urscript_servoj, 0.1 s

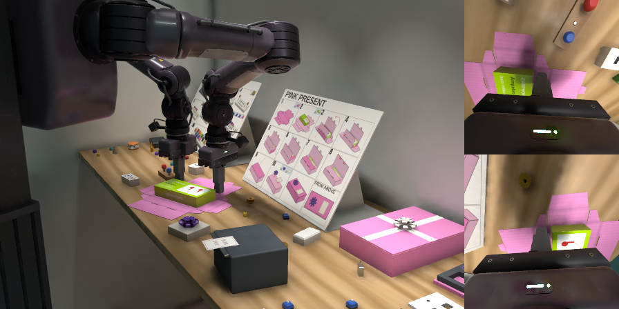R joints 82 35 -108 99 -69 -10 66, 443 -142 808, 0 0 -100, -100 5 0, 0. L joints 93 6 -122 87 -58 5 77, 451 5 808, -1 -1 -100, 100 -6 -1, 0. Torso joints 738. Base. Camera -580 -913 1265, 79 56 -27, 57 -82 -2
servoj([1.4345, 0.6185, -1.8776, 1.7248, -1.1986, -0.1731, 1.1435]) # right
rq_move(255) # right
servoj([1.6169, 0.1129, -2.1292, 1.5112, -1.0121, 0.0827, 1.3523]) # left
rq_move(255) # left
set_torso([0.738])
set_base([0.000, 0.000, 0.0000])

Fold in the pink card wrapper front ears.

servoj([1.5065, 0.6993, -1.9098, 1.8531, -1.2229, -0.1581, 1.1881]) # right
rq_move(254) # right
servoj([1.6799, 0.1864, -2.1205, 1.6593, -1.0437, 0.0587, 1.4040]) # left
set_base([0.000, 0.000, -0.0001])
